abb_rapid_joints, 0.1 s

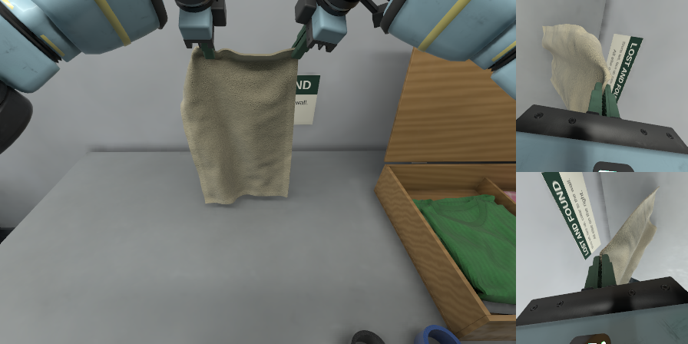R joints 122 18 -73 62 79 -76 -51, 685 -81 482, 60 29 -74, -77 -2 -63, 3. L joints 123 11 -73 57 65 -88 -46, 689 101 481, 62 1 -78, 78 1 62, 3. Torso joints 474. Base. Head 0 40. Camera 152 0 604, 77 0 -64, 0 -100 0
T_ROB_R: MoveAbsJ [121.9,17.8,-73.1,62.3,78.5,-75.6,-51.4], vmax, fine, tool0;
T_ROB_R: g_MoveTo 3.2;
T_ROB_L: MoveAbsJ [123.2,11.0,-73.3,56.8,64.5,-88.2,-46.2], vmax, fine, tool0;
T_ROB_L: g_MoveTo 3.4;
Set_torso [474.1];
Set_base [0.0,0.0,0.0];
Set_head [0.0,40.0];

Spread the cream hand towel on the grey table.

T_ROB_R: MoveAbsJ [121.7,15.6,-73.6,56.8,78.3,-73.7,-54.5], vmax, fine, tool0;
T_ROB_R: g_MoveTo 5.7;
T_ROB_L: MoveAbsJ [122.8,9.1,-73.5,51.4,63.4,-85.2,-49.0], vmax, fine, tool0;
T_ROB_L: g_MoveTo 5.2;
Set_base [0.1,0.1,0.0];
Set_head [0.0,40.2];
